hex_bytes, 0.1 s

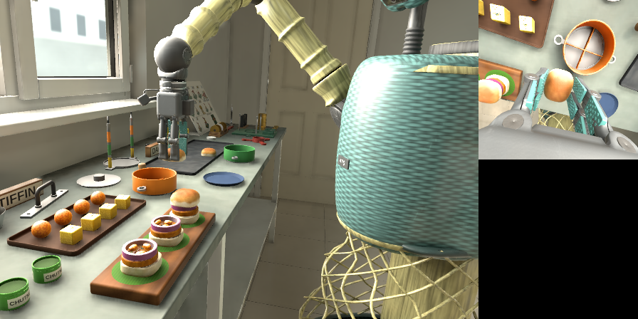R -157 201 860, 0 100 2, 19 -2 98, 47. Camera 331, 1 24 97, 100 -5 0

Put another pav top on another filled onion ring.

78C69E80C80080080099A
